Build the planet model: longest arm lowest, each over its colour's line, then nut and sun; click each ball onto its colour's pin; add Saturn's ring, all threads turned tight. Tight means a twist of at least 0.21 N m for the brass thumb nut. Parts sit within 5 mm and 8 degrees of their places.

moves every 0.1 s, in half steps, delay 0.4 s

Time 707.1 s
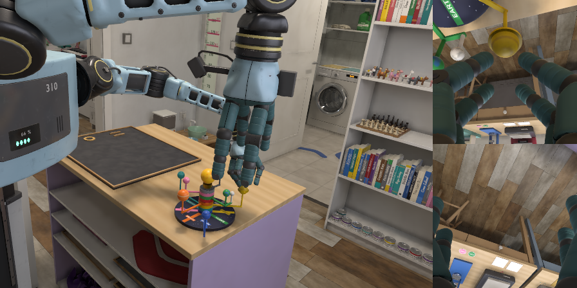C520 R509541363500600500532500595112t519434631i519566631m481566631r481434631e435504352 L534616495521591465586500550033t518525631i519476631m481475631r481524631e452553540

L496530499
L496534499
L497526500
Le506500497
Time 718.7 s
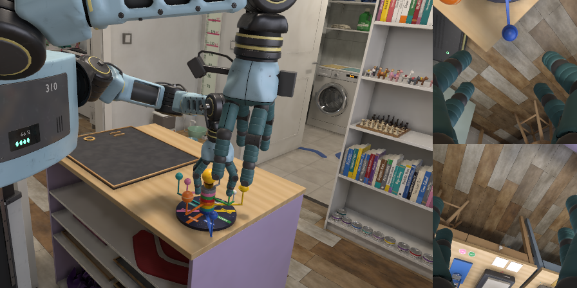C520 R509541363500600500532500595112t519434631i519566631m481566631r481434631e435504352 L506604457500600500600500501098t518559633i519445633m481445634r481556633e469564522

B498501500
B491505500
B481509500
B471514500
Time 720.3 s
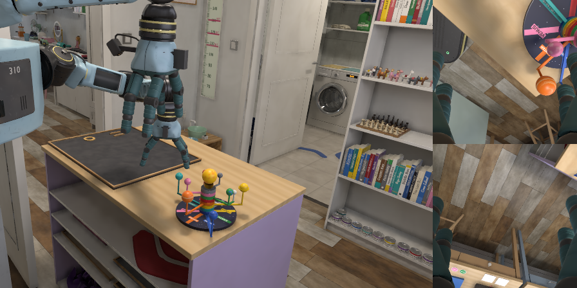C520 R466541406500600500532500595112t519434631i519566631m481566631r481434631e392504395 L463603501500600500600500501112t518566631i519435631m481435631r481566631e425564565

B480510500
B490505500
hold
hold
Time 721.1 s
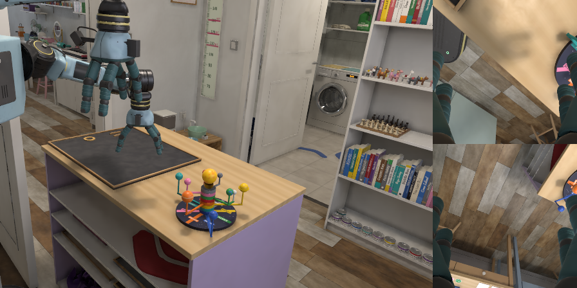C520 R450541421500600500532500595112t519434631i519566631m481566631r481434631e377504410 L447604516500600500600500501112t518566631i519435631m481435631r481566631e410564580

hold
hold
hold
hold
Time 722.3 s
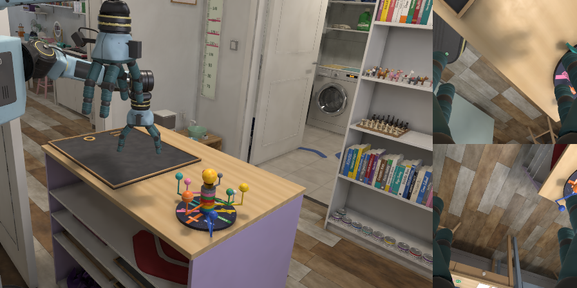C520 R451541421500600500532500595112t519434631i519566631m481566631r481434631e376504410 L445606526500600500600500508098t518557631i519442632m481442632r481558631e400557592

L442522628501472501500t500484483i500517483m500512487r500483483e408386511
L439524628500472500500t500490488i500515484m500516482r500485484e415406498
L435524627500472500500i500505493m500513486r500495493e422424491
L432524624500472500500t500498497i500504495m500505494r500496495e429436487
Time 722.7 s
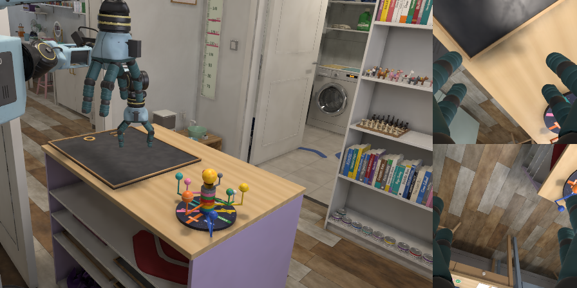C520 R450541422500600500532500595112t519434631i519566631m481566631r481434631e376504410 L436611550500600500597500524070t518542628i519456630m481454631r481545630e381534603

L428524620503472500500t500499500i500500499m500499501r500499500e439450485
L424526618503472500500t500497499i500505498m500501501r500495498
L421526615501472501500t500499500i500499500m500500499r500500499
L416526614501472501500t500498499i500503499m500504498r500497499
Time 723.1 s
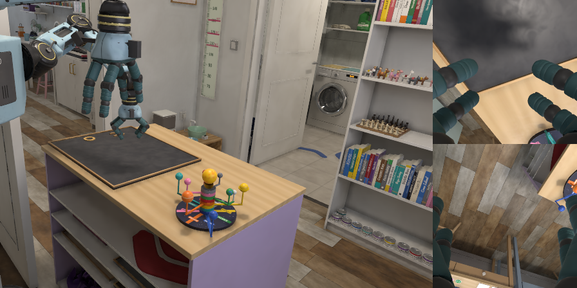C520 R450541421500600500532500595112t519434631i519566631m481566631r481434631e376504410 L425616574500600499591500541044t519530614i519469615m481470615r481531615e365518602

L414526611501472501500t500497498i500505498m500507497r500495498
L409526607501472501500t500495498i500508497m500509497r500492497e460500495
L406526604501472501500t500502500i500499499m500500498r500501499e459510499
L404526601503472500500e458516500
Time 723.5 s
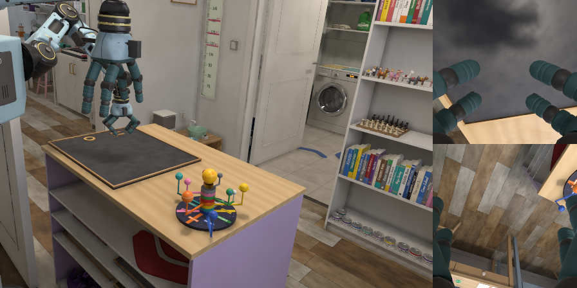C520 R450541421500600500532500595112t519434631i519566631m481566631r481434631e377504410 L410622598501600499581500558040t519527613i519472614m481470615r481528613e356512600

L401526599503472500500r500505501e460524503
L398526596501472501500
L396528592501472501500
L394528589501474501500
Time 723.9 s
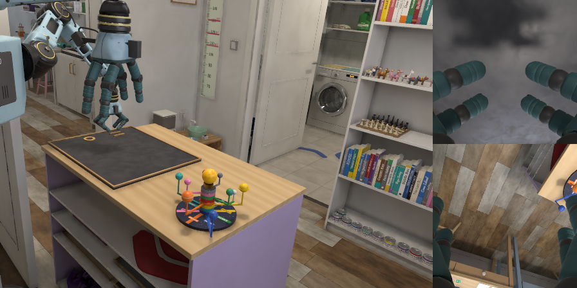C520 R450541421500600500532500595112t519434631i519566631m481566631r481434631e377504410 L394627618501600499570500572036t519527612i519474612m481474612r481525612e348513599

L396524580501476501500
L426516553501482501500
hold
L492500506
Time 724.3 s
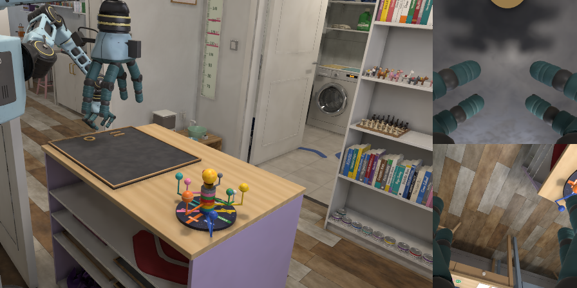C520 R450541421500600500532500595112t519434631i519566631m481566631r481434631e377504410 L377631633501600499558500582039t519528612i519472612m481472612r481528612e340519600

hold
hold
hold
hold
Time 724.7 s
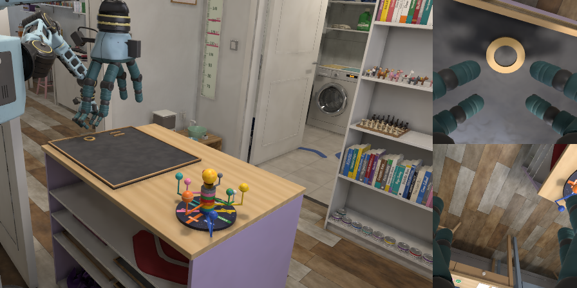C520 R450541422500600500532500595112t519434631i519566631m481566631r481434631e377504410 L366634642500600500549500587039t519528612i519472612m481472612r481528612e337522600

L499536499e506530511
L499572499e514554520
L501584499
L500572500
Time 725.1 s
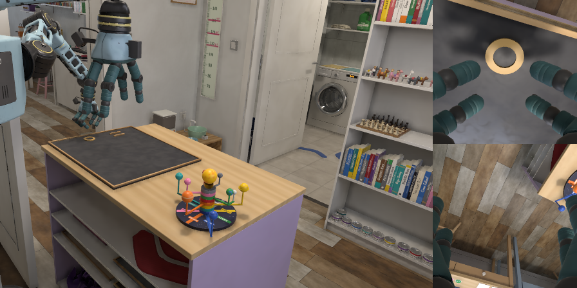C520 R450541422500600500532500595112t519434631i519566631m481566631r481434631e377504410 L366634643500600500549500587039t519528612i519472612m481472612r481528612e337522600

L499544499
L497522497
hold
L497506497t500497498i500503498m500503498r500497498
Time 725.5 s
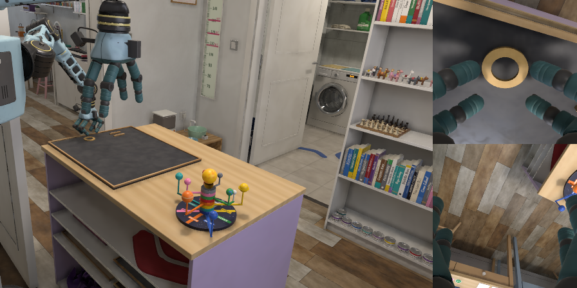C520 R450541422500600500532500595112t519434631i519566631m481566631r481434631e377504410 L366646643500600500549500587039t519528612i519472612m481472612r481528612e340532603

hold
Lt500497498i500503498m500503498r500497498
Lt500497499i500504499m500504499r500496499
Lt500496499i500504499m500504499r500496499
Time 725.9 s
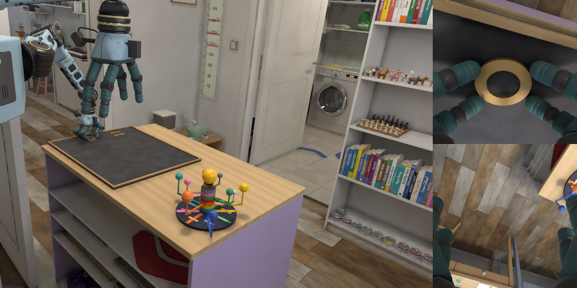C520 R450541421500600500532500595112t519434631i519566631m481566631r481434631e377504410 L366650643500600501549499587039t519528612i519473612m481473612r481528612e341534604

Lt500495500i500502500m500502500r500499500
Lt500499499i500502499m500502499r500499499
Lt500498498i500504498m500504498r500496498
L499498499i500505497m500505497
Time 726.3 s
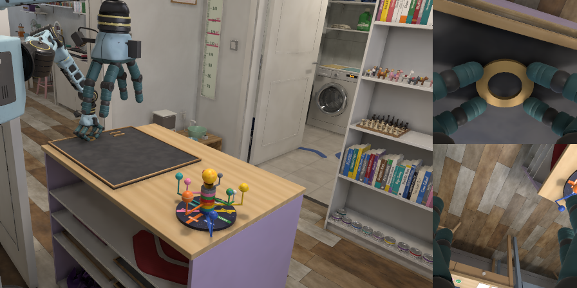C520 R450541421500600500532500595112t519434631i519566631m481566631r481434631e377504410 L366650643500600500549500587031t519524609i519476609m481476609r481524609e341534604

L499492499m500504498
L499476499t500497499m500505498
L497452497
L497428497
L497412497
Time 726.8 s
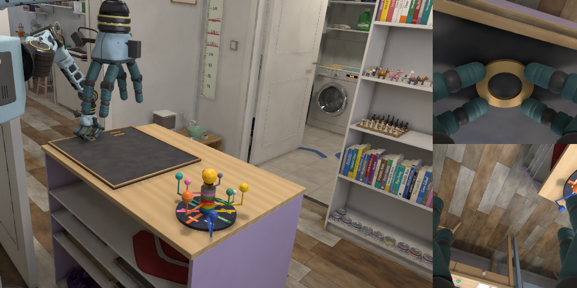C520 R450541421500600500532500595112t519434631i519566631m481566631r481434631e377504410 L366650643500600500549500587029t519523609i519478609m481477609r481523609e341534604

L499422499e474454478
L499452499
hold
hold
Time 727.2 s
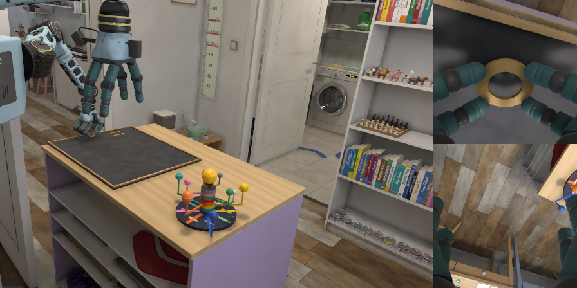C520 R450541421500600500532500595112t519434631i519566631m481566631r481434631e377504410 L366639642500600501549500587029t519523609i519478609m481477609r481523609e338525601

hold
hold
hold
hold
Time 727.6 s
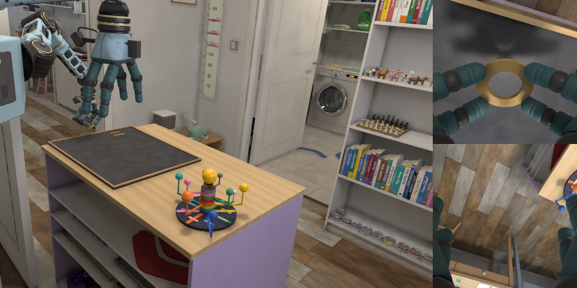C520 R450541421500600500532500595112t519434631i519566631m481566631r481434631e377504410 L366633642500600500549500587029t519523609i519478609m481477609r481523609e336522600

B505498500
B513493500
B523489500
B532484500
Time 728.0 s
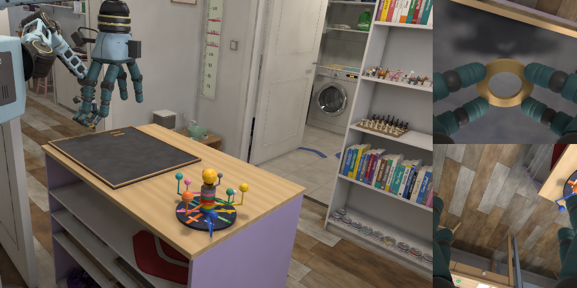C520 R450541421500600500532500595112t519434631i519566631m481566631r481434631e377504410 L366633642500600500549500587029t519523609i519478609m481477609r481523609e336522600

B539480500
L504498496 B546477500
B552475500
B556473501
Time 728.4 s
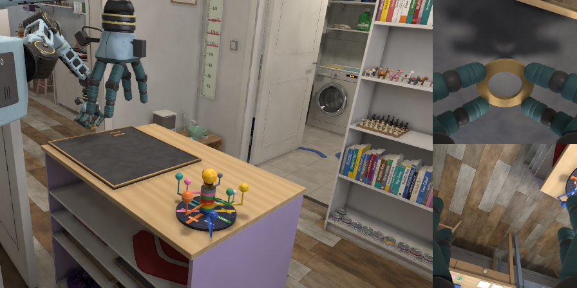C520 R459541413500600500532500595112t519434631i519566631m481566631r481434631e384504403 L374633634500600500549500587029t519523609i519478609m481477609r481523609e343522592

B558472501
B559471500
B559471500
B557471500
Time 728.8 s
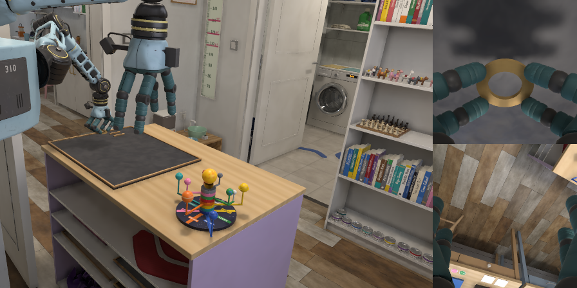C520 R475541397500600500532500595112t519434631i519566631m481566631r481434631e401504386 L390633618500600500549500587029t519523609i519478609m481477609r481523609e361522575

B554473500
B549476500
B543479501
B536482501
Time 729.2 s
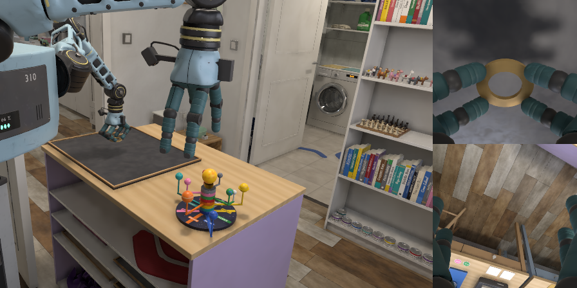C520 R498542374500600500532500595112t519434631i519566631m481566631r481434631e422504366 L414633595500600500549500587029t519523609i519478609m481477609r481523609e381522555

B528486500
B519491499
B509496500
hold
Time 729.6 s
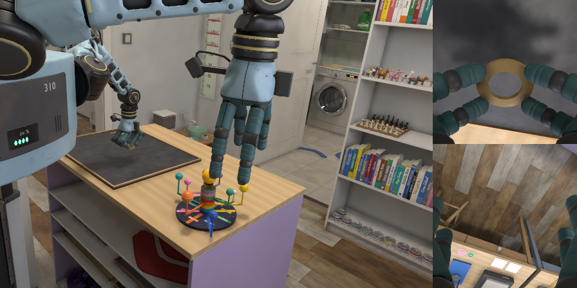C520 R513541361500600500531500595112t519434631i519566631m481566631r481434631e437504351 L428633581500600500549500587029t519523609i519478609m481477609r481523609e396522540

hold
hold
hold
hold
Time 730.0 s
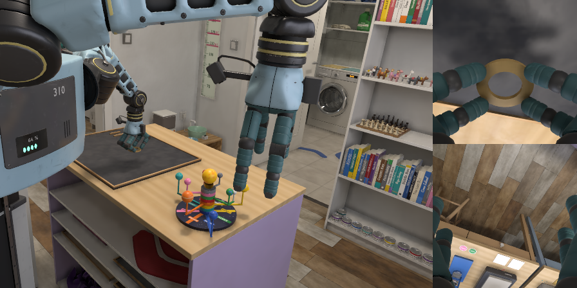C520 R515541358500600500531500595112t519434631i519566631m481566631r481434631e441504346 L430633579500600500549500587029t519523609i519478609m481477609r481523609e400522536

Li500504499r500496498
hold
hold
L536490468500492500500
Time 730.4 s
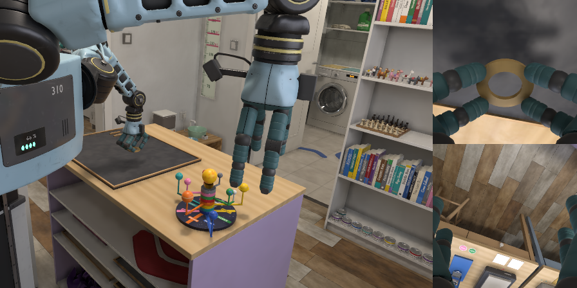C520 R515542358500600500531500595112t519434631i519566631m481566631r481434631e442504347 L430633579500600500549500587029t519523609i519478609m481477609r481523609e400522536

R497500497 L577482438500482500500
L604474414500476500500
L609470408500474500500e562456496
L609468408499476499500
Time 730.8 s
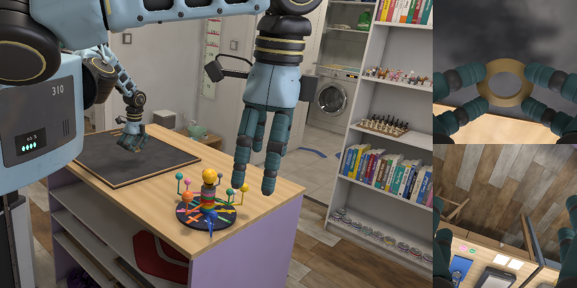C520 R515541359500600500531500595112t519434631i519566631m481566631r481434631e442504347 L432633578500600500548500588029t519523609i519478609m481477609r481523609e401521536

L608466413499476499500
L607464414499476499500
L606462411499474499500e554480494
L606462411499474499500e549490495
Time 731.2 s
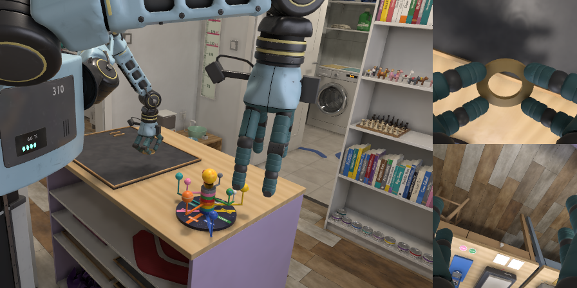C520 R516542358500600500531500595112t519434631i519566631m481566631r481434631e442504347 L452628562499600501534499594029t519523609i519478609m481477609r481523609e413512535

L608462413500474497500e549498498
L608462413500476497500e552506501
L608464413499476499500e554516505
L608466413499476499500e559528508
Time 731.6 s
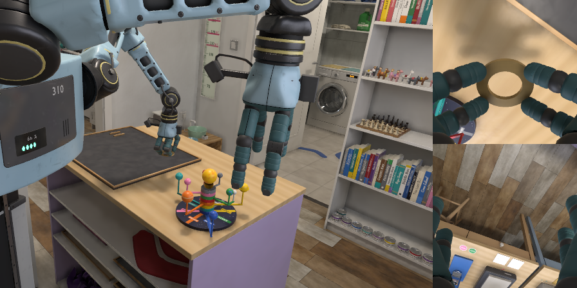C520 R515541358500600500531500595112t519434631i519566631m481566631r481434631e441504347 L471621547499600500519500598029t519523609i519478609m481477609r481523609e424507534

L609470411499474499500e562540511
L609474411500474497500
L609480411500474497500
L601490417500478497500
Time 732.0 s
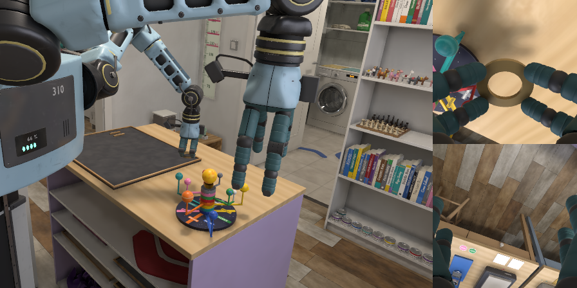C520 R515541358500600500531500595112t519434631i519566631m481566631r481434631e441504347 L491615531499600501503499600029t519523609i519478609m481477609r481523609e434509534

L591500424499480499500
Re503502503 L580510435499482496500e545698511
L567524451499482496500e531728491
L556536463500482497500e535696464
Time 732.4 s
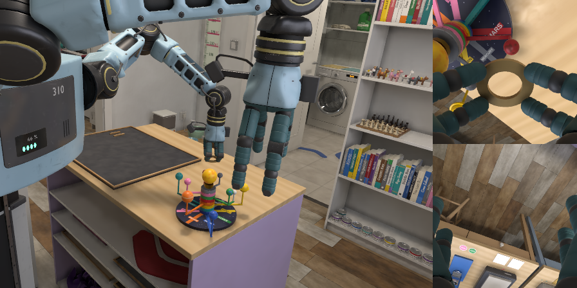C520 R515541358500600500531500595112t519434631i519566631m481566631r481434631e441504347 L511611515499600501488499599029t519523609i519478609m481477609r481523609e447521536

L552540456500486497500
L536528460
L518512476
hold
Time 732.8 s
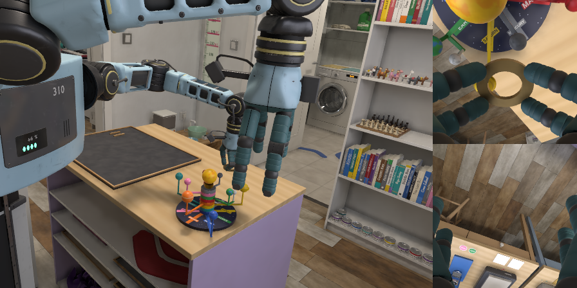C520 R515541358500600500531500595112t519434631i519566631m481566631r481434631e441504347 L524615505499600499476501597029t519523609i519478609m481477609r481523609e454556536

L497498500501500499500
hold
hold
hold
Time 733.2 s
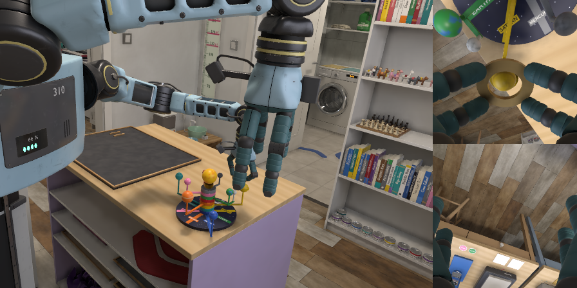C520 R515541358500600500531500595112t519434631i519566631m481566631r481434631e441504347 L529619500500600500473500596029t519523609i519478609m481477609r481523609e458565530

L513512501499500501500
L526526505
L524534504499500501500
L513534501
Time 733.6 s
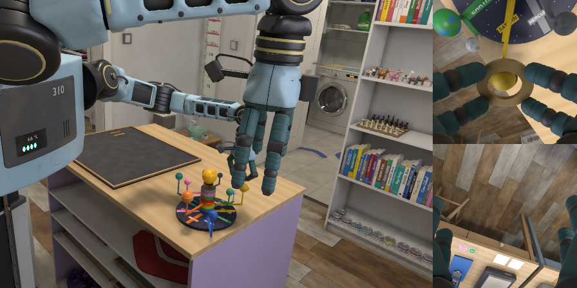C520 R515541358500600500531500595112t519434631i519566631m481566631r481434631e441504347 L529619500500600500473500596029t519523609i519478609m481477609r481523609e458565530

L501530499
L497522500
L496512499
hold
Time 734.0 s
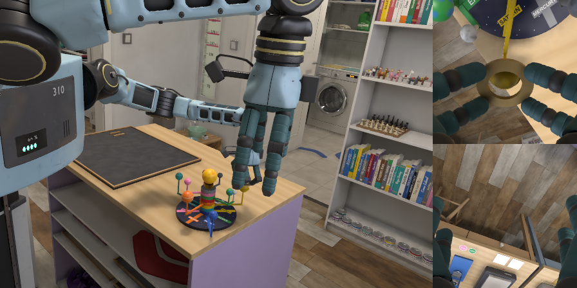C520 R516541358500600500531500595112t519434631i519566631m481566631r481434631e441504347 L534625501499600499473501596029t519523609i519478609m481477609r481523609e461569527

hold
hold
Lt500499499i500502499m500503499r500498499
Lt500499500i500500501m500500501r500499500
